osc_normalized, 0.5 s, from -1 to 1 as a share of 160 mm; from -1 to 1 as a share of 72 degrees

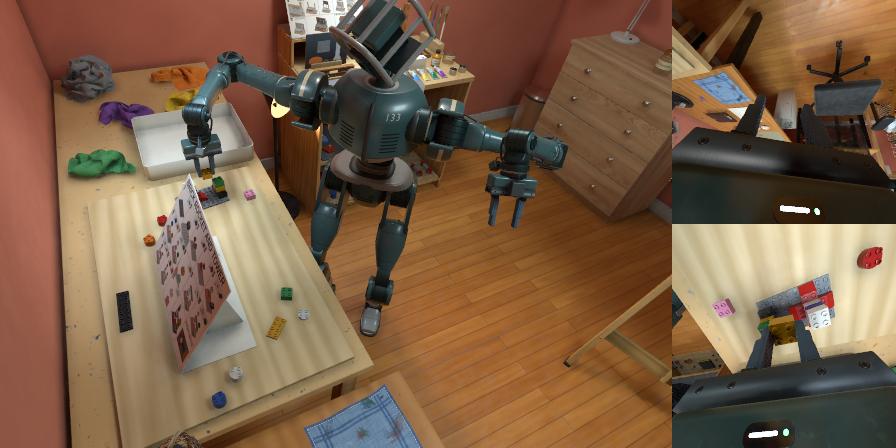R 254 -489 143, 1 0 -100, 67 -74 0, 31. L 305 413 283, 45 11 -88, -25 97 0, 50. Base. Camera 1207 170 1037, -69 -15 -71, -29 95 7

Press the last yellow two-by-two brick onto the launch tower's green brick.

[-0.260, 0.056, -0.168, 0.005, -0.004, 0.097, 1.00, 0.000, 0.000, 0.000, 0.000, 0.000, 0.000, 0.09, 0.000, 0.000, 0.000]
